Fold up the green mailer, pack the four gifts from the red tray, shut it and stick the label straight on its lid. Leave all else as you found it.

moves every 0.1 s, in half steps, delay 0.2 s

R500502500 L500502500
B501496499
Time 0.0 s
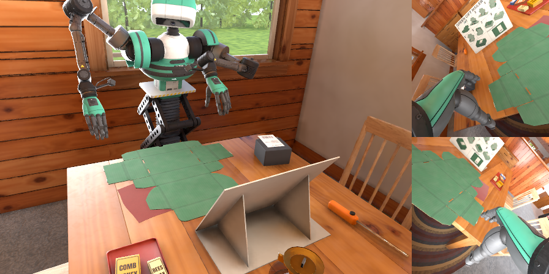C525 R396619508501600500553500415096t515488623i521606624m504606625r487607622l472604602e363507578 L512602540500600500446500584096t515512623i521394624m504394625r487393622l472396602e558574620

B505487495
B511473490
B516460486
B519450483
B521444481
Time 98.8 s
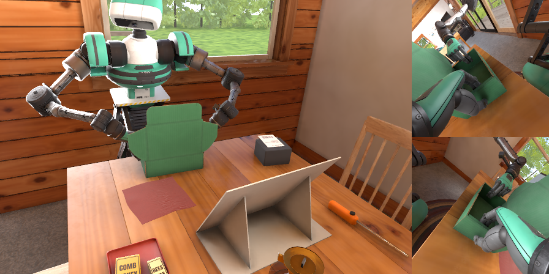C525 R441639492515599505592484535021t515529624i523565625m506565624r490543558l478541551e339593518 L493639511485599495595516527020t516471624i521435624m507436624r489457557l478458552e537584598

Rt500483500i500519500m501519500r500498508l501499506
Rt500483500i500518500m501518500r500498508l500499504 Ll501500502
Rt500482500i500518500m500518500r500500507 Lr500500507l501500502
Rt500483499i500513499m500517500r500501507l500500502 Lr500500508
Rt500487499i500509499r499502506
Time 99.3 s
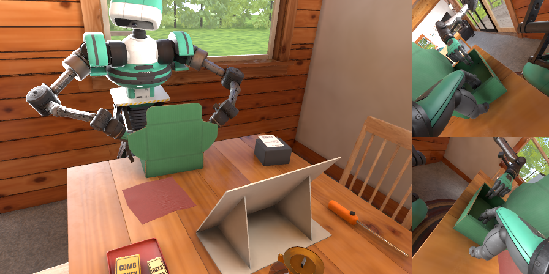C525 R441638492516599505592484535080t515501624i524596626m506595625r491538565l479539558e339593518 L493638511485599495595516527031t515476625i523430625m507430625r491460564l479460558e537584598

Ri500504499r499502506 Lr499499506l500501501
Rr499502505
R502512501
hold
Rr500502504
Lr500498504
Rr500502503
Rr500502503
Lr500498503
Rr500502503
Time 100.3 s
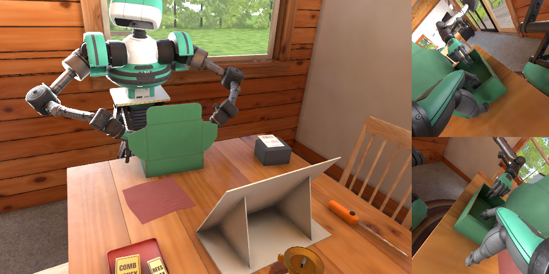C525 R440638492516599504592484535096t515488623i524605624m506606625r490541566l479539560e338593518 L494638511485599494595516527031t515476625i523430625m507430625r490460566l479461560e537584598

hold
hold
Rr499501503 Lr499499503
hold
Rr499500503
hold
Lr500499503
hold
Rr501500502
hold
hold
Lr500500503
hold
hold
hold
hold
Lr500500502
Rr499500503
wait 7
Rr501500502
hold
R500504500e500492496 L500504500
R500466500e495478490 L500474500
R496424500501502503500 L500438500
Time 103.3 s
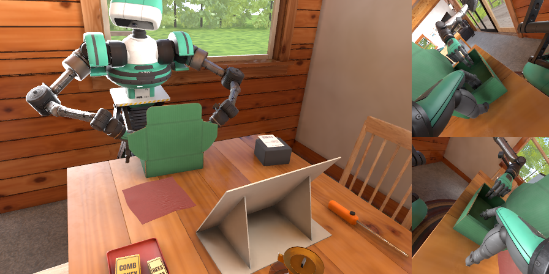C525 R441638492515599505592484535096t515488623i524605624m506606625r491540566l479539560e339592518 L493638511485599495595516527031t515476625i523430625m507430625r490460566l479461560e537584598

R478410496499514502500r499500499 L508420507498494499500r500499500
R456430492500528504500 L516428521496486499500r500500499
R435454486500542504500 L529446536493476495500r500500498
R420472479500552506500 L540462547491466495500
R417484471500558506500 L547474556489458496500r500500499
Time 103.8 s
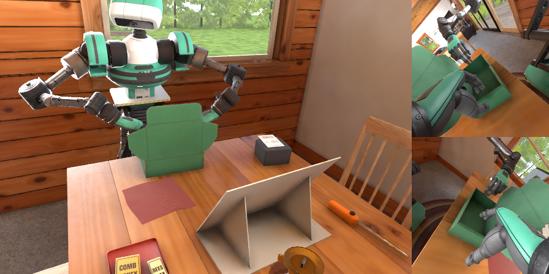C525 R434621490513599503597486522096t515488623i524605624m506606625r490540567l479539560e328582519 L496622514486599492593516533031t515476625i523430625m507430625r490460567l479461560e542577606

R423490465502560507500 L552478560487454495500
R435496457502560505500 L554480561487454495500
R446500446502560505500 L550482555487456495500
R453504438503560503500 L530490535493472497500
R459506431503560503500 L510498512
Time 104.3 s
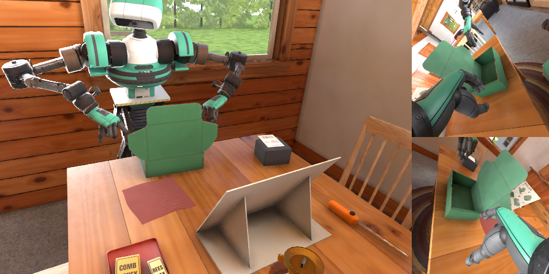C525 R415617481508600498595492470096t515488623i524605624m506606625r490540567l479539560e314566529 L509615528497597478575517564031t515476625i523430625m507430625r490460566l479461560e543562636

R463508428503560503500
R463508428502560505500
R462506430500560504500
R462506430501560503500
R462508430503562503500
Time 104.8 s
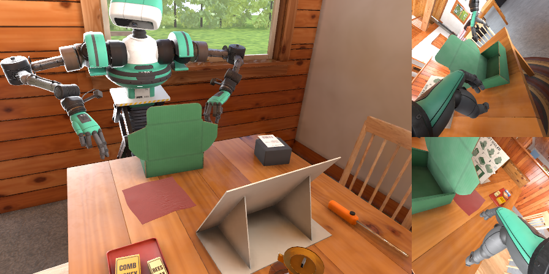C525 R404619463503600499566497425096t515488623i524605624m506606625r490540567l479539560e315567528 L512614531500597476569518570031t515476625i523430625m507430625r490460566l479461560e543560639

R465508434503558503500
R479506458501536503500
R493504485499514502500
hold
R499502502
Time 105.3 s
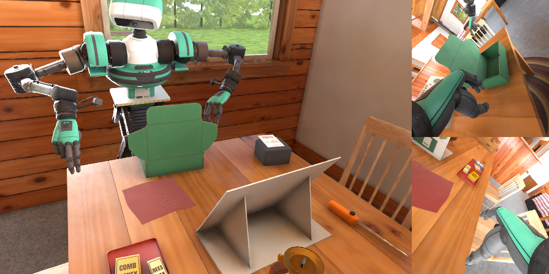C525 R396620449501600500528500404096t515488623i524605624m506606625r490540567l479539560e320573524 L512614531500597476569518570031t515476625i523430625m507430625r490460566l479461560e543560639

hold
hold
hold
hold
B500499502
B503492512
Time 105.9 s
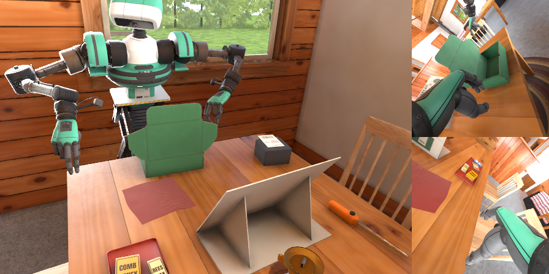C525 R396620449500600500528500404096t515488623i524605624m506606625r490540567l479539560e320573524 L512614531500597476569518570031t515476625i523430625m507430625r490460566l479461560e543560639

B508481529
B513469547
B516462558
B517461561
B516465556
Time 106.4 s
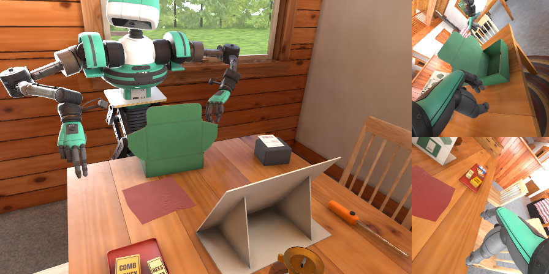C525 R407620438500600500539500408096t515488623i524605624m506606625r490540567l479539560e322573504 L512614534503597476560518578031t515476625i523430625m507430625r490460566l479461560e530560645

B512473543
B506485524
hold
hold
hold
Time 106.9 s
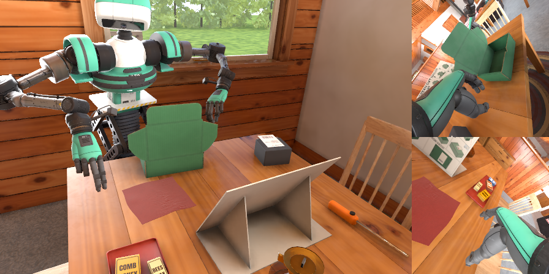C525 R420620428500600500551500414096t515488623i524605624m506606625r490540567l479539560e328573483 L513614536506597477550517585031t515476625i523430625m507430625r490460566l479461560e516560649

hold
hold
hold
L499502502
hold
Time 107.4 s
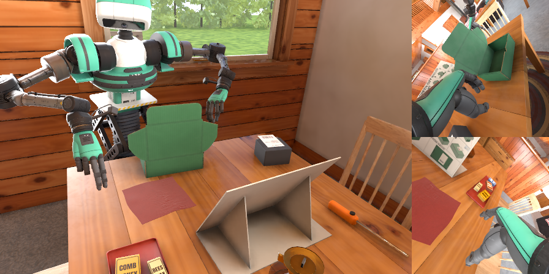C525 R420620429500600500551500414096t515488623i524605624m506606625r490540567l479539560e328573483 L513614536506597477550518585031t515476625i523430625m507430625r490460566l479461560e516560649

hold
hold
hold
hold
hold
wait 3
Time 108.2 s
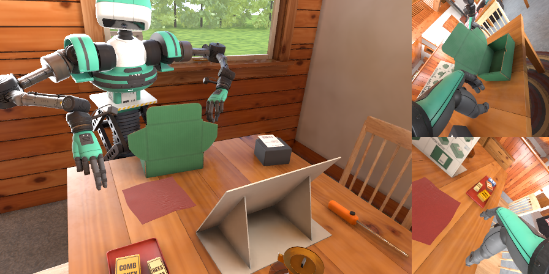C525 R420620429500600500551500414096t515488623i524605624m506606625r490540567l479539560e328573483 L513614537506597476550518585031t515476625i523430625m507430625r490460566l479461560e516560649

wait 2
R526516469500504500500
R555530439500506500500
R570538426500508500500
R571538424500508500500
R568536425498508499500
R568536425498508499500
